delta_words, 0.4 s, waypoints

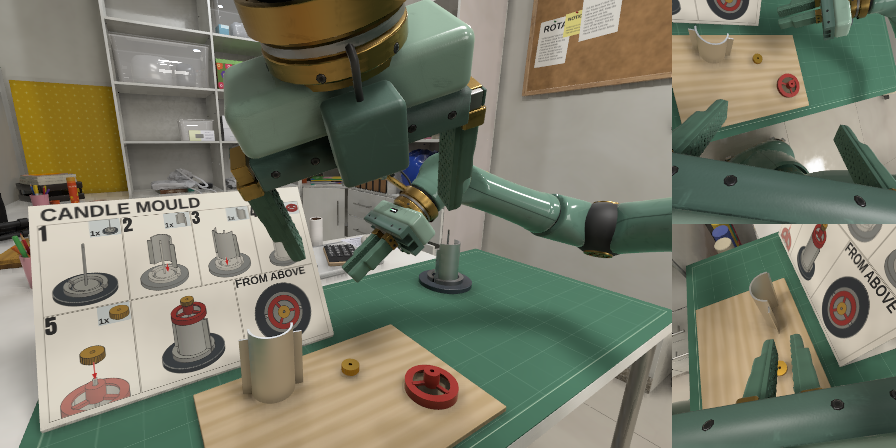R 28 188 467, -71 65 -27, -37 -1 93, 15. L 26 52 233, 21 77 60, 95 -31 6, 110. Camera 1105, 0 24 97, 100 0 0

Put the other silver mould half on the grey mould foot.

R left 91 down 24 near 87 ccw 9 L right 0 tipaway 0
